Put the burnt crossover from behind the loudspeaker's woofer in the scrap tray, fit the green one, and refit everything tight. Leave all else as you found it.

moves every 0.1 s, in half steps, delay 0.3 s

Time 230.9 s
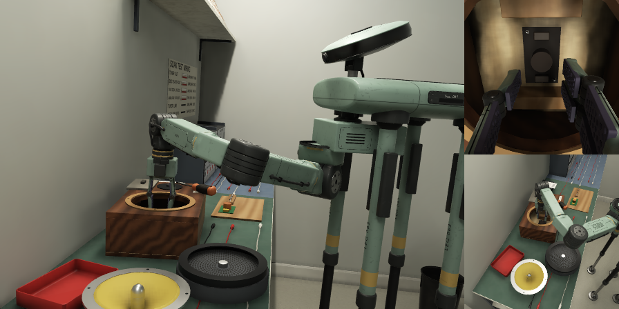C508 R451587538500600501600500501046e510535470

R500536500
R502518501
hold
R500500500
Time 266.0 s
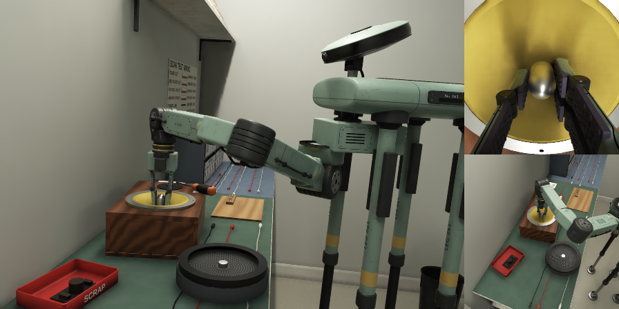C508 R451581538500600500600500502027e513524472

R500492500500498500500
hold
R502496501
hold
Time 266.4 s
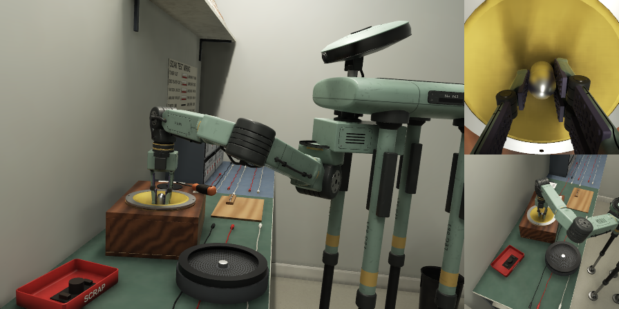C508 R451580538500600500600500502027e513524472

hold
hold
R499492498
R499490498500502500500
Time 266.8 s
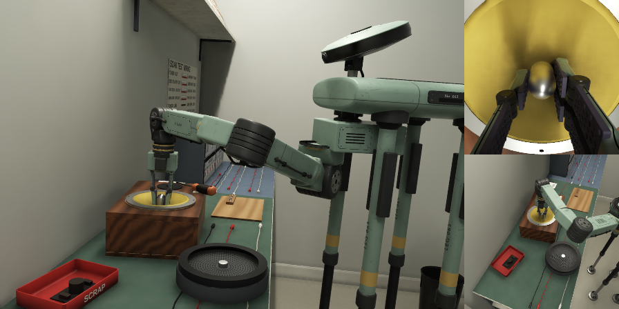C508 R451581538500600500600500503027e513524472

R499490498
hold
hold
R502496501
hold
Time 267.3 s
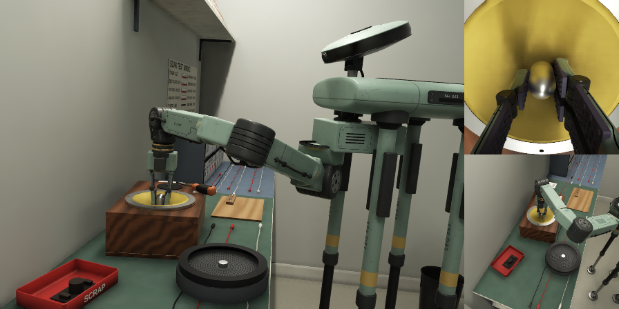C508 R450580538500600500600500502027e513524472

hold
R501492498
hold
hold
hold
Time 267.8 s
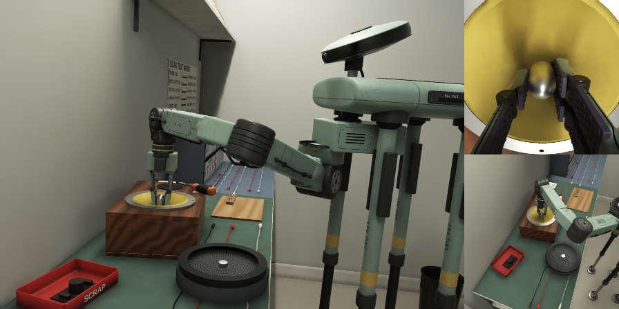C508 R450581538500600500600500502027e513525472

R502494501
R502502501500500500517
hold
hold
hold
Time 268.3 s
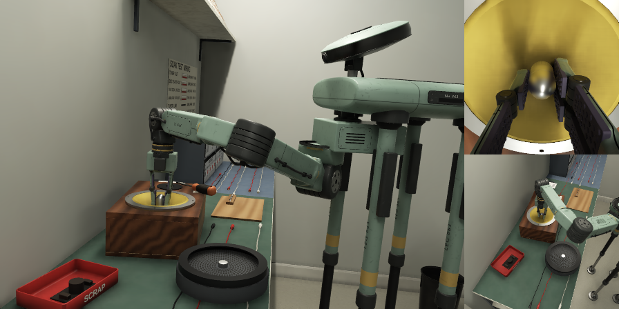C508 R450581537500600500600500502028e513525472

hold
hold
hold
hold
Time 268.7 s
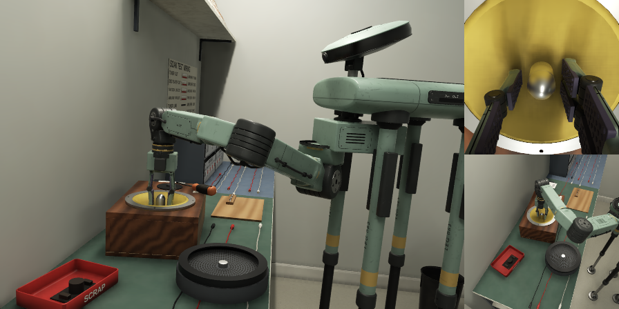C508 R450581538500600500600500502044e513525472

R500476500
R500446500
R499418502
R504412509500498500472
R520430547500484500500e485480525
R538458589500472500500e472484536
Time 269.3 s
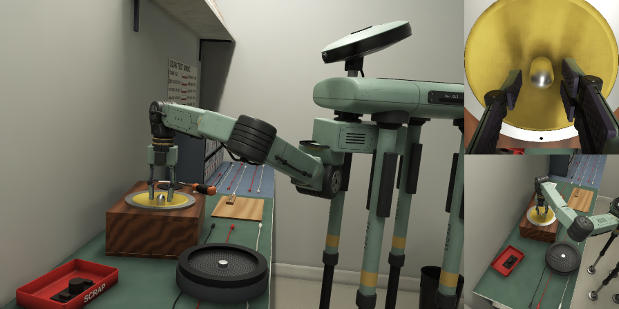C508 R451571538500600500600500502044e513521473

R552488622500464500500e454498548
R555504627500460500500e451496557
R555510627500458500500e443508563
R555510627500460500500e445500574
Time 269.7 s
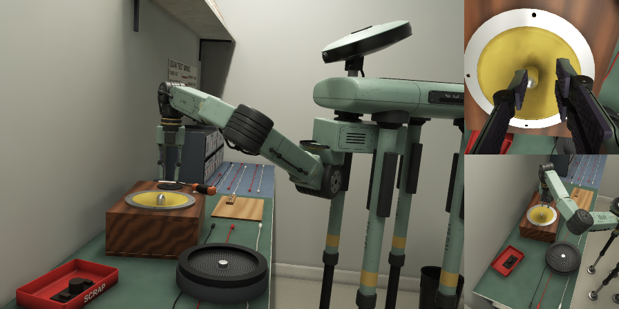C508 R457561553499600500598501518022e508517480

R556512629502460501500e443508582
R557514627502460501500e449504590
R556520629502458501500e446516599
R555526627501458498500e453514605
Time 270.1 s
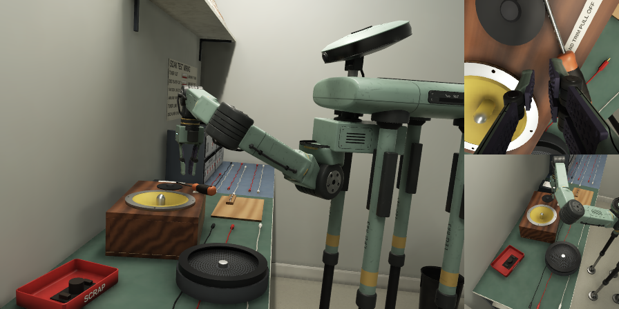C508 R467563576499600499591501542016e500517491

R555536627502460499500e462510610
R552542622502460501500e466522611
R553546620502460501500e474524613
R551550619502462501500e485518616
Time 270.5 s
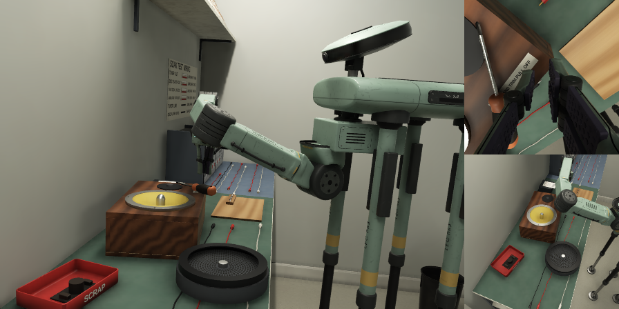C508 R479569606500600499572501569016e487519517

R551552619502462501500
R551552619502462501500
R551554619502462501500
R549554617502462501500
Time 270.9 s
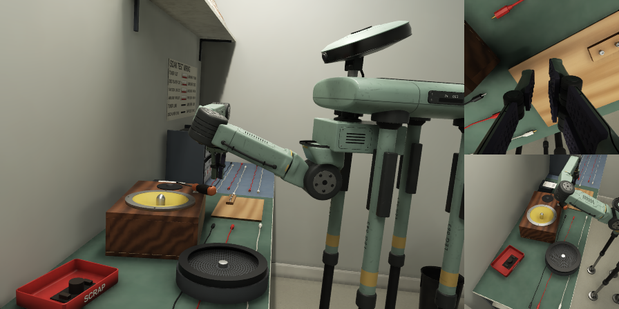C508 R490579631500600499551501586016e483523541

R550554615502462501500
R546552612502464501500
R537542593502470501500
R525530567502478501500
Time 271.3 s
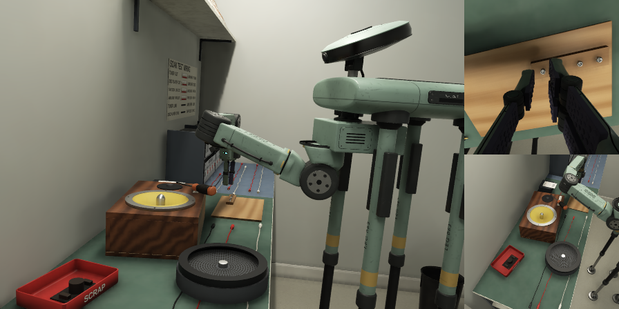C508 R499588652500600499530501595016e486525560

R513516537
R503506513502496501500
hold
hold
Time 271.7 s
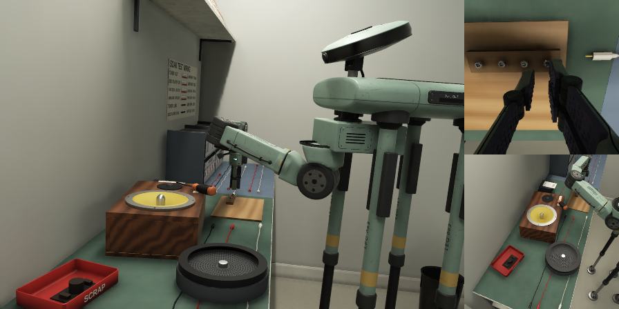C508 R507596669500600498511502599016e492530580

hold
R498514499
R500528500
R500536500
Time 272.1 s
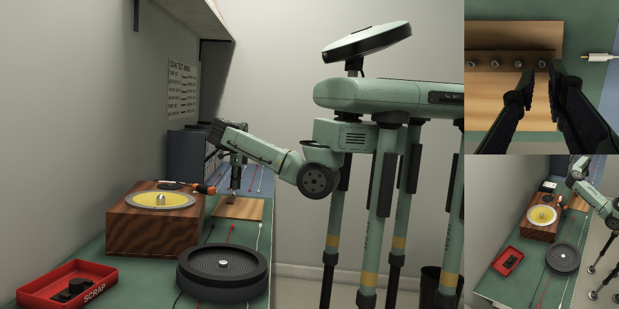C508 R507597669500600499511501599016e493531581

R500528500
R500516500
hold
hold
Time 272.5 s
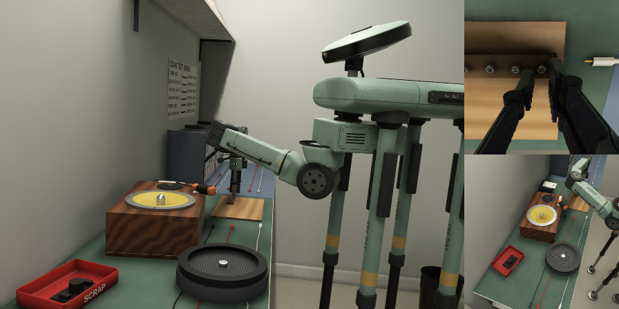C508 R507602669500600499511501599016e492533581

R500500500502500501492
hold
R500500500500500500500
hold
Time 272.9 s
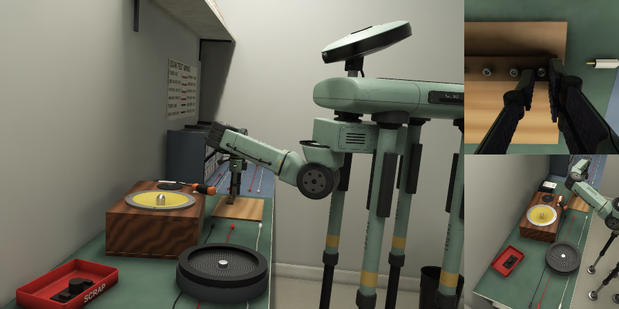C508 R507603669500600500511500599014e492534581

R500500500500500500497
hold
hold
hold
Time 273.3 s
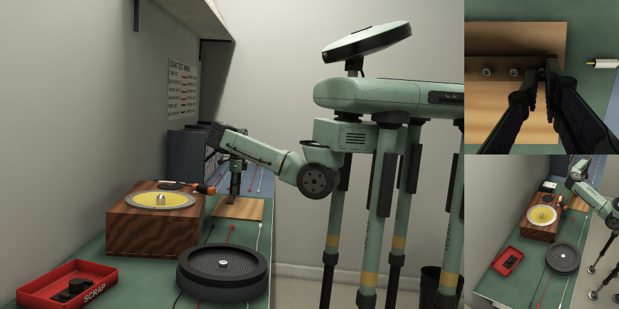C508 R507603669500600500511500599008e492534581

R500476500
R499450498
R493418486500494500500
R487404465498486499500
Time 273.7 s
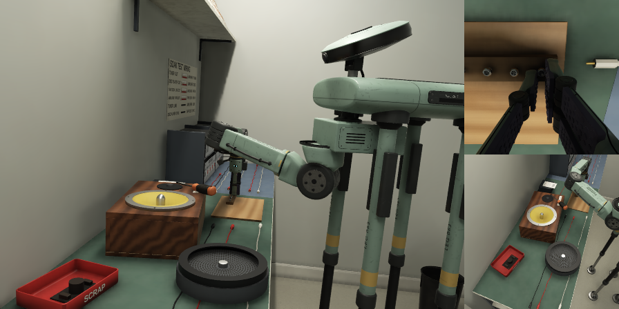C508 R507602669500600500511500599007e492533581

R474414429500474500500e479460432
R462440394500462500500e459486398
R451456375500454500500e459488377
R451460373498452499500e464500379
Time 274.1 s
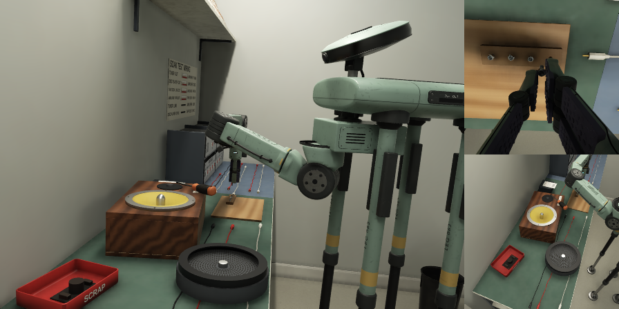C508 R504584662499600500502500600007e491524573

R453460373498454499500e477498380
R452460371499454498500e488490375
R450460370499452498500e503478372
R452458371498452499500e514476373
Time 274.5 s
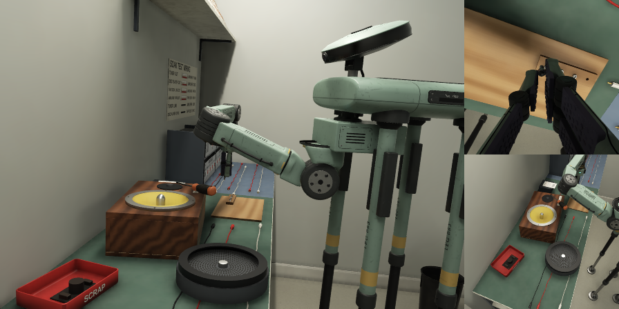C508 R495575637499600500470499595007e484523548

R454460372498452499500e523480376
R452460371498452499500
R451466373498452499500
R452474371496452499500
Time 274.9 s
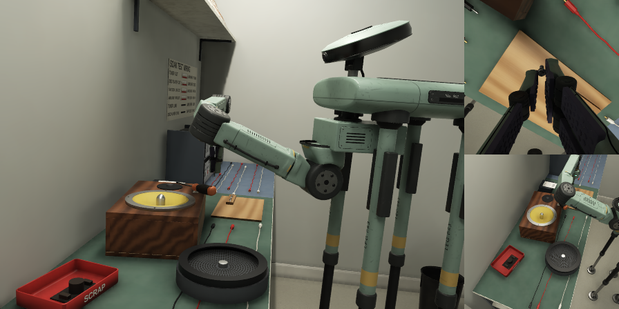C508 R487568614499600500443499582007e485520528

R451484367499450498500e548500393
R451494367499450498500e551510396
R450500364498450499500e555512403
R451502369498452499500
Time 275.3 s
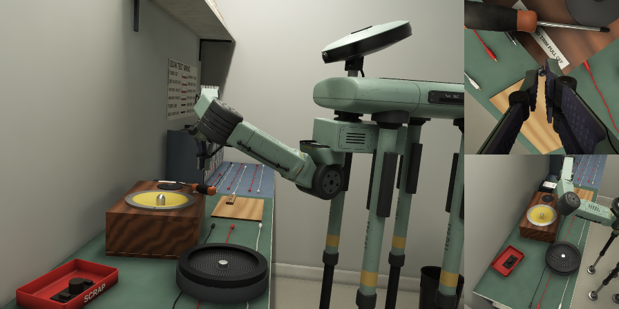C508 R476561585500600500417500555007e496516498

R451504369498452499500
R451506369498452499500
R451508369498452499500
R451508369499450502500e553512448
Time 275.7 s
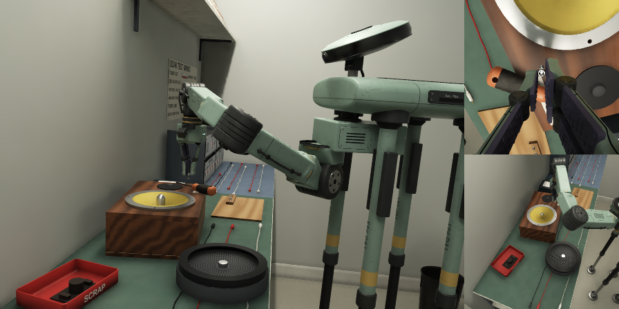C508 R466561557501600500403501523007e508519479

R452514371499452502500e553502458
R454518378498456499500
R463522399498464499500
R473524431499474502500
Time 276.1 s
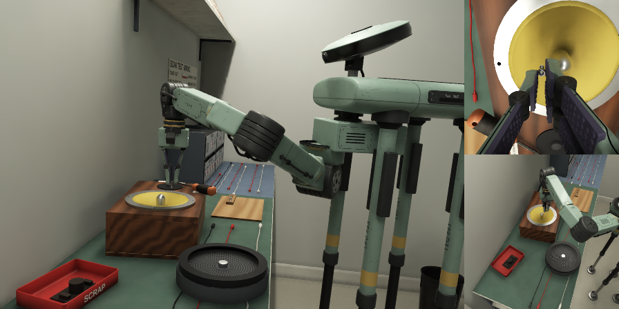C508 R456563530501600501401501489007e519521468

R486516467499486502500
R495506488
hold
hold
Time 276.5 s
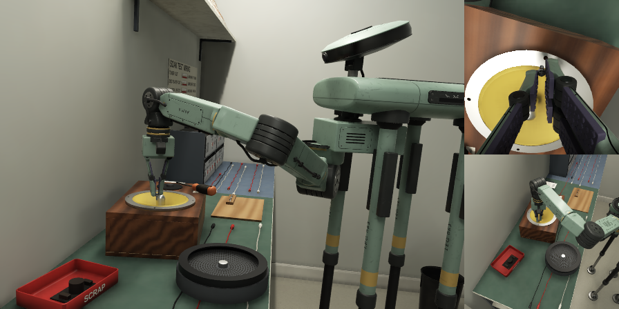C508 R451567515501600501405501470007e524522465

hold
R500516500
R498530501
R498534499
R499526502
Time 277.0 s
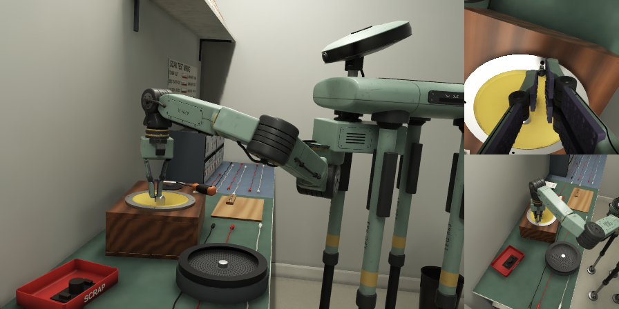C508 R451567515500600500405500469007e524522465

R502514501
hold
hold
hold
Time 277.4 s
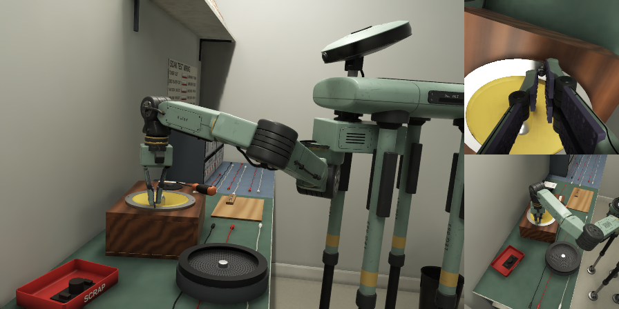C508 R451573515500600500405500469007e524524464

R500506500
R500510500500508500500
R502510501500546500500
R504504499498590499500
R507502498498616499500
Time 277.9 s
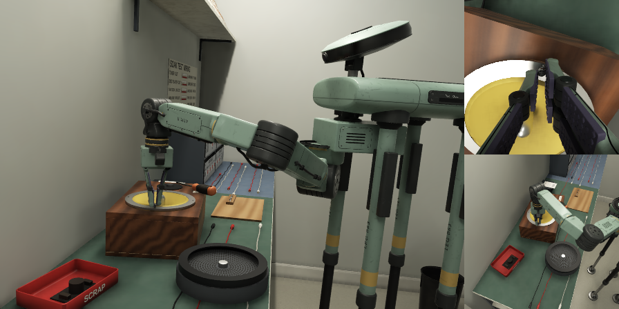C508 R451574515500600500405500470007e524525463

R505502497500618500500e492538492
R505502495500620500500e502514494
R503502495500620500500
R502502492500618500500
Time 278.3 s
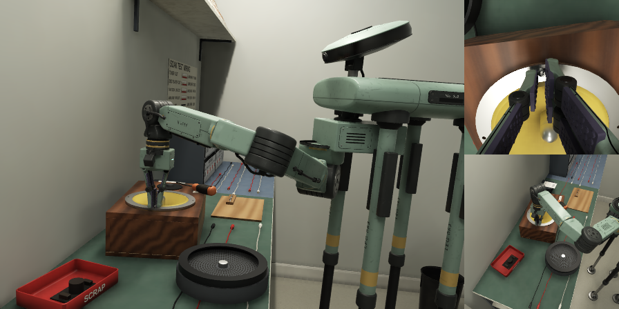C508 R451575515500600499402500520007e523528463

R502502492500618500500e507498496
R500502492500620500500e509494496
R498502491498618499500e503504497
R498502491500618500500e504498499
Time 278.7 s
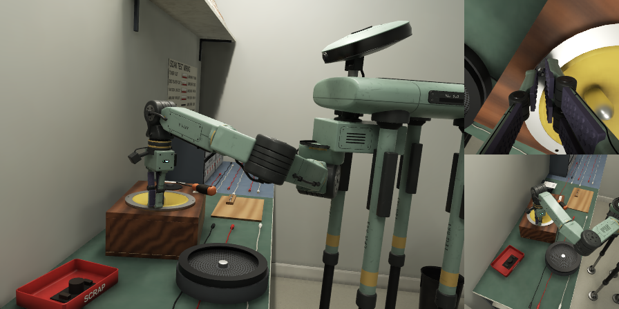C508 R453575514500600500460500592007e524532461

R496502493500620500500e502500499
R496502493500620500500e502500499
R493502494500620500500e499494502
R493502496499618502500
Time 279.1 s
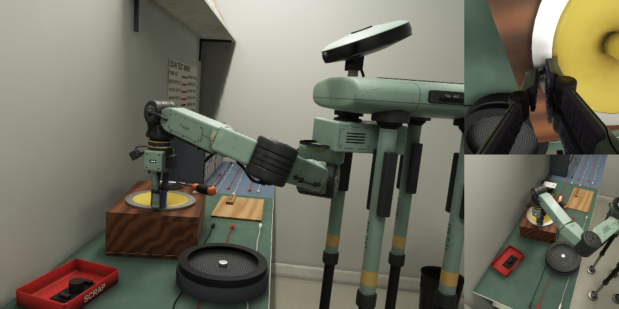C508 R453575513499600500541500591007e525532461

R492502498499620502500e498500501
R492502498500620500500e498500501
R492502500498618499500e491504504
R493502502500620500500e495496505
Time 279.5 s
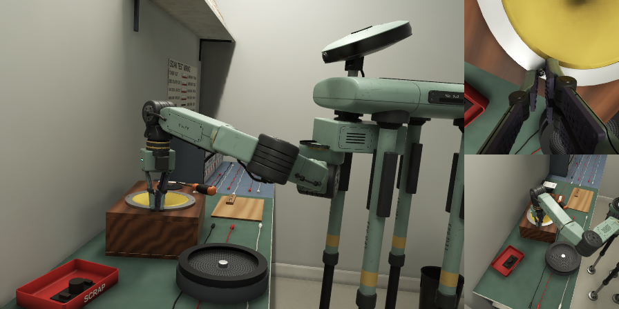C508 R452575512499600501596500529007e524532461

R493502502500618500500e495496505
R495502503499618502500
R495502505499620502500e495500503
R497502505500618500500e497490505
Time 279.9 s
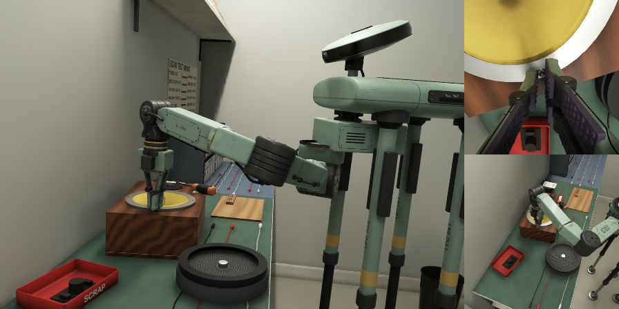C508 R450575512500600501585500448007e523531462

R498502506500610500500
R499498504500574500500
R500494500
hold
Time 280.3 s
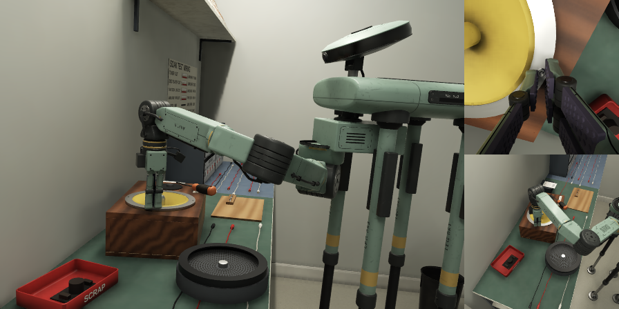C508 R449575513501600501518501402007e522532462

hold
R500500500500500500500
hold
hold
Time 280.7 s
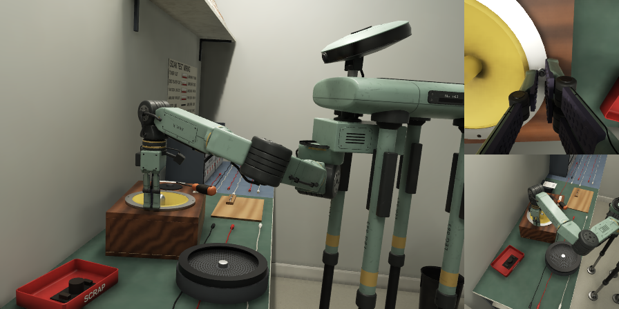C508 R449575513501600501496501400007e521533462

hold
R500500500500500500508
hold
hold
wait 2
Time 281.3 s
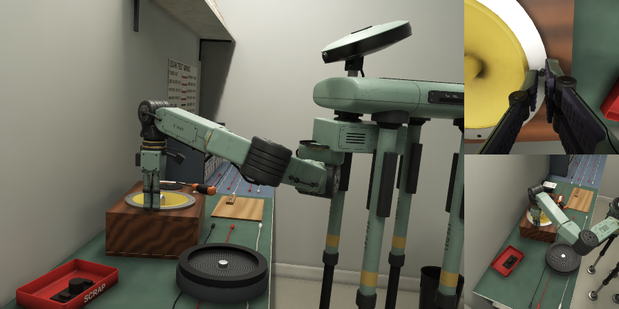C508 R449575513501600501496501400007e521533462

hold
R501462502500498500500
R507430514500492500500
R522436558499466502500
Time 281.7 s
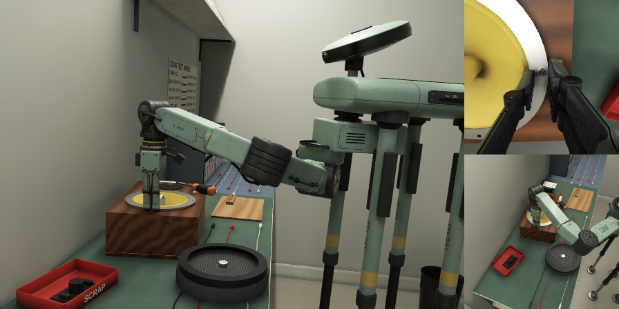C508 R449575513501600501496501400015e521533462

R539472602500440500500
R549494627500426500500
R551500632500422500500
R552500630500422500500e462468548
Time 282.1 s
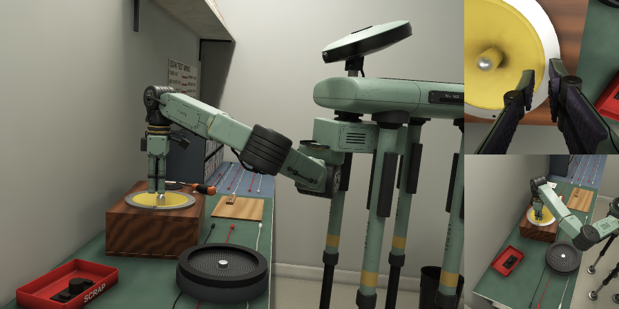C508 R453565524500600501518501402015e520525466

R551500632502420499500e448486554
R551502634502420499500e436502559
R551502632502420499500e432506569
R552500630502422501500e433506579
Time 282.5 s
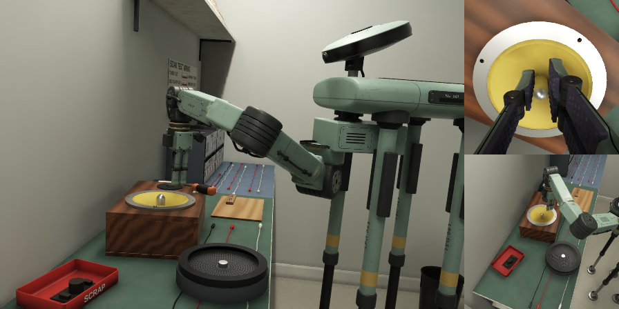C508 R464564551500600500567500426015e512518476

R552500630502422501500e436502590
R553504632502420501500e437504601
R550510630502422499500e444504607
R549524627502424499500e447514612
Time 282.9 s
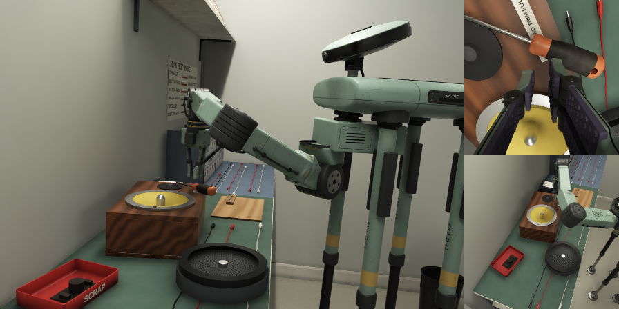C508 R474565578499600500596501472015e498518492

R547536625502424501500e457510613
R547548625502424501500e462522618
R546554620502428501500e473522617
R546560620502428501500e478530620
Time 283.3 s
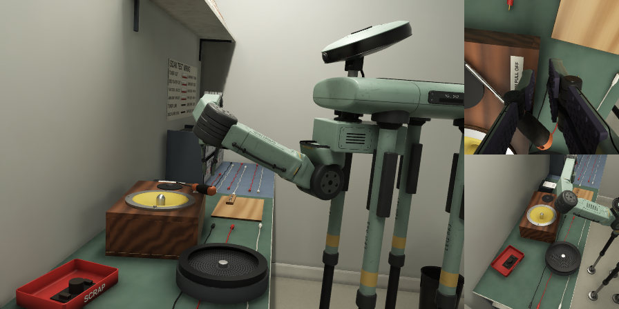C508 R484569605500600500596500527015e487519515

R544560620502428501500e486534622
R544560620502428501500e496530621
R545560618502428501500e509520619
R543558615502430501500
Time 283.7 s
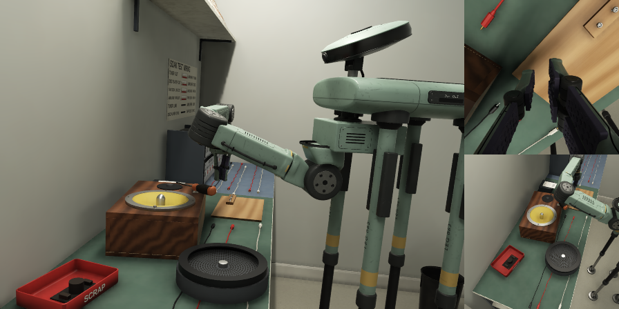C508 R492579626499600499576501565015e483523534

R541556610502434501500
R533546592502444501500
R524534564502460501500
R511518536502476501500
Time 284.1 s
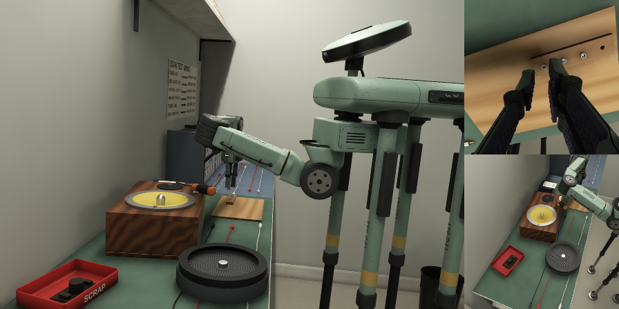C508 R503592653500600499530501596015e486529565

hold
R498500501
R498500499502500501500
R500502500
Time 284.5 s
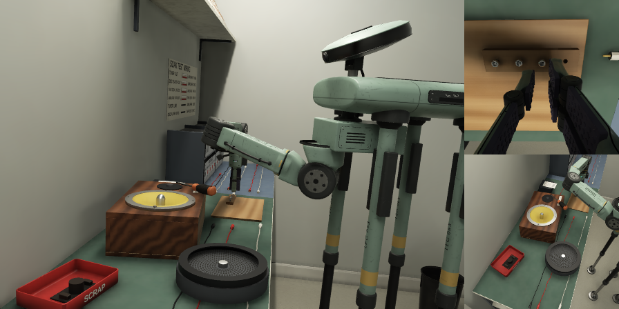C508 R506597662500600499511501599015e489531574

R498514499
R500528500
R500534500
R500528500
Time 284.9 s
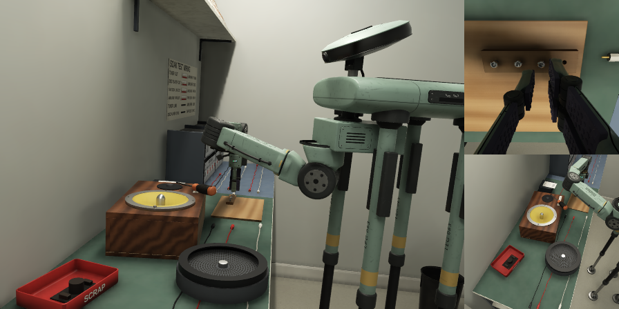C508 R506598662500600500511500599015e489531574

R500514500
R500506500
hold
R500500500500500500492
